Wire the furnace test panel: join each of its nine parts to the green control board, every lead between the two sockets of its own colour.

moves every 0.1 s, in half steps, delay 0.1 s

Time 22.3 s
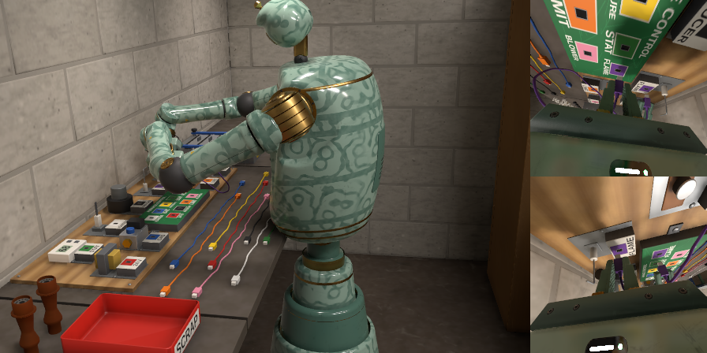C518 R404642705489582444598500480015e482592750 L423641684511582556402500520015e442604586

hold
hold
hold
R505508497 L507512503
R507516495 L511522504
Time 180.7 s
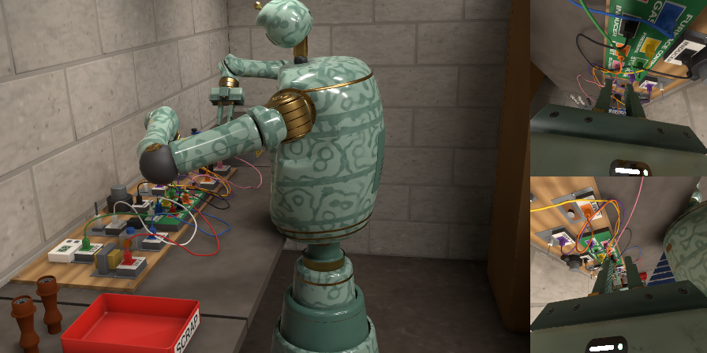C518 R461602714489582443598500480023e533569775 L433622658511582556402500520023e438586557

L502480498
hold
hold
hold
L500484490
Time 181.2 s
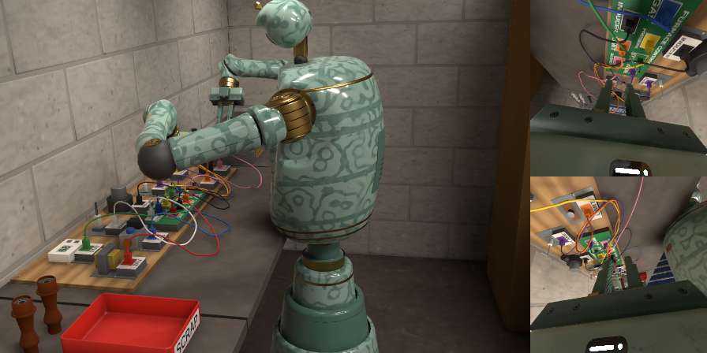C518 R461602714489582443598500480023e533569775 L433620658512582556402500520023e437585556

L501468477
L503458465
L502456451
L506458438
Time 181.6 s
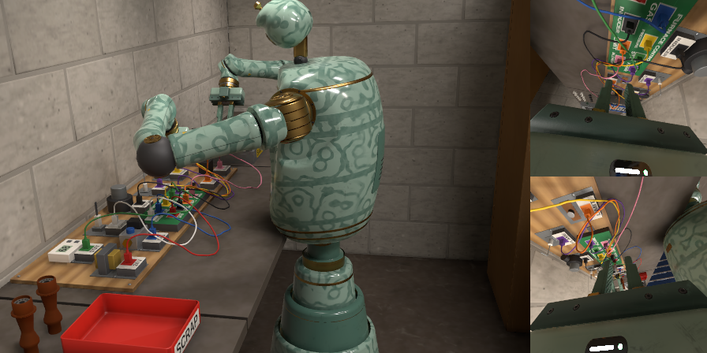C518 R461602714489582443598500480023e533569775 L433613652512582556402500520023e439580550

L508464427
L508472417
L509476412
L509480406
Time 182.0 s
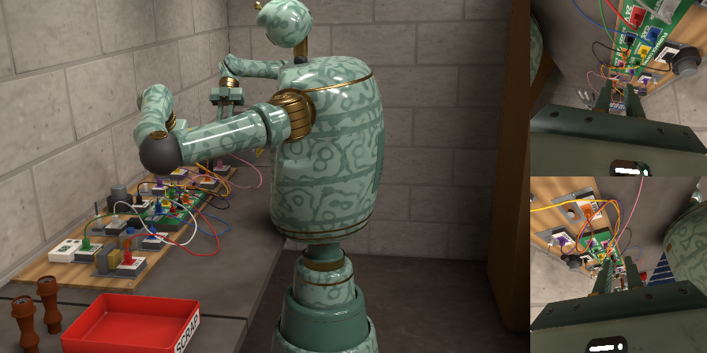C518 R461602714489582443598500480023e533569775 L435606636512582556402500520023e447576534

L511486402
L511492404
L510494408
L508496421
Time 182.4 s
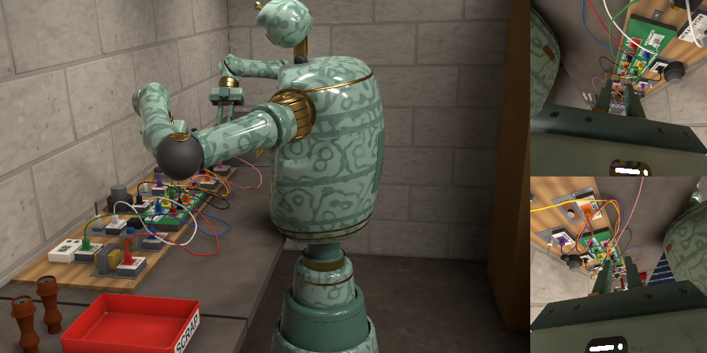C518 R461602714489582443598500480023e533569775 L437603615512582557402500520023e461573518

L507500435
L504502458
L503500477
L502500489
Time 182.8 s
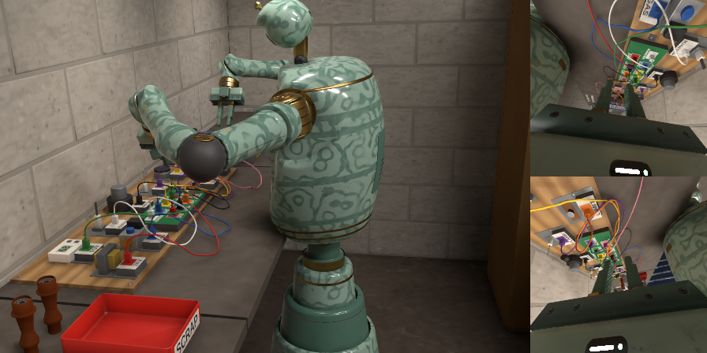C518 R461602714489582443598500480023e533569775 L438602604512582557402500520023e469572512

hold
hold
hold
hold
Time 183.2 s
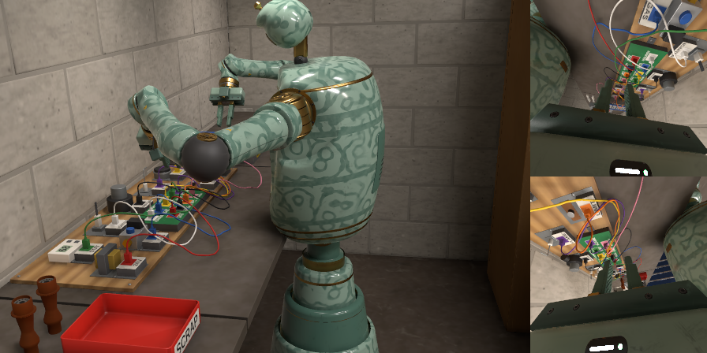C518 R461602714489582443598500480023e533569775 L438602602512582556402500520023e470572512

hold
hold
hold
hold
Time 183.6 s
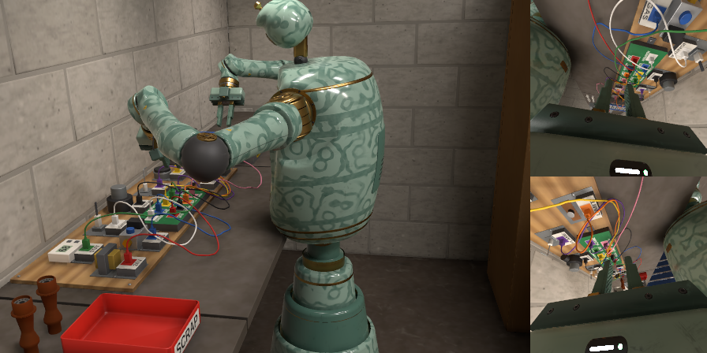C518 R461602714489582443598500480023e533569775 L438602602512582556402500520023e470572512

hold
hold
hold
hold
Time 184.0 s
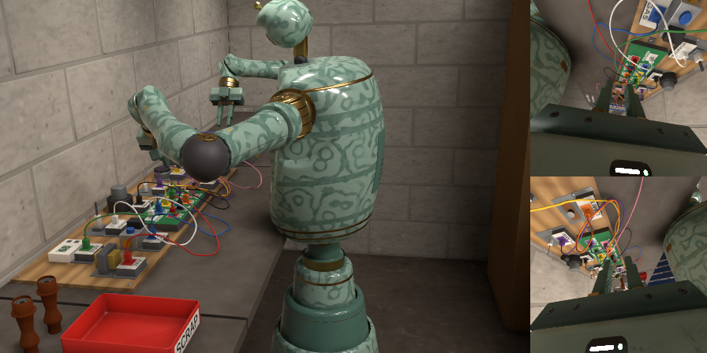C518 R461602714489582443598500480023e533569775 L438602602512582556402500520023e470572512

done
